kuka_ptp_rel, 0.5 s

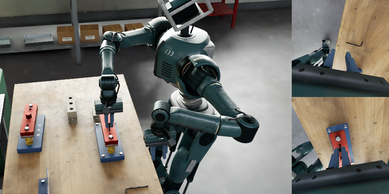R joints 99 -18 -99 60 -77 84 -7, 423 172 155, 1 -1 -100, 99 -11 1, 9. L joints 123 100 -113 124 -89 101 -71, 296 429 168, 0 -1 -100, 99 -11 0, 32. Torso joints 452. Base. Camera 703 1416 1154, -28 -78 -56, -95 32 2

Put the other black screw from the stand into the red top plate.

R: PTP_REL {A1 -1.63, A2 0.54, A3 -1.22, A4 1.51, A5 -1.20, A6 -2.18, A7 0.86}
R: GRIP(0.0)
